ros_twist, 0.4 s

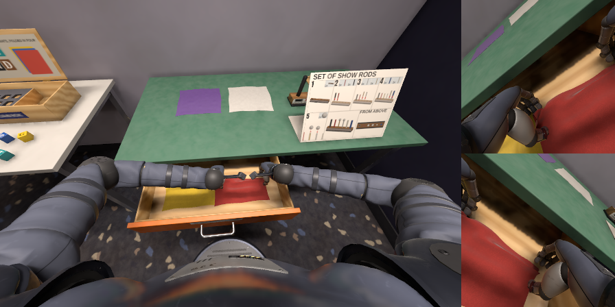R 449 -179 705, -10 3 -99, 99 3 -10, 36, tips 15 21 124, 21 72 125, 4 72 125, -13 73 122, -28 75 109. L 444 24 705, -10 -4 -99, -99 -2 10, 37, tips 15 -21 124, 21 -73 125, 4 -72 125, -12 -73 121, -27 -75 109. Base. Head -3 54. Camera 124 -4 1380, 58 -3 -81, -5 -100 0

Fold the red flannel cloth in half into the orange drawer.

right_twist: {linear: {x: -0.011, y: 0.014, z: 0.168}, angular: {x: 0.02, y: -0.13, z: -0.01}}
right_gripper: {position: 0.036}
right_thumb: {thumb_x: 0.000, thumb_y: 0.000, thumb_z: 0.000}
right_index: {index_x: 0.000, index_y: 0.000, index_z: 0.000}
right_middle: {middle_x: 0.000, middle_y: 0.000, middle_z: 0.000}
right_ring: {ring_x: 0.000, ring_y: 0.000, ring_z: 0.000}
right_little: {little_x: 0.000, little_y: 0.000, little_z: 0.000}
left_twist: {linear: {x: -0.013, y: 0.016, z: 0.170}, angular: {x: 0.00, y: -0.14, z: 0.00}}
left_gripper: {position: 0.037}
left_thumb: {thumb_x: 0.000, thumb_y: 0.000, thumb_z: 0.000}
left_index: {index_x: 0.000, index_y: 0.000, index_z: 0.000}
left_middle: {middle_x: 0.000, middle_y: 0.000, middle_z: 0.000}
left_ring: {ring_x: 0.000, ring_y: 0.000, ring_z: 0.000}
left_little: {little_x: 0.000, little_y: 0.000, little_z: 0.000}
cmd_vel: {linear: {x: 0.000, y: 0.000}, angular: {z: 0.000}}
head: {pan: 0.00, tilt: 0.00}
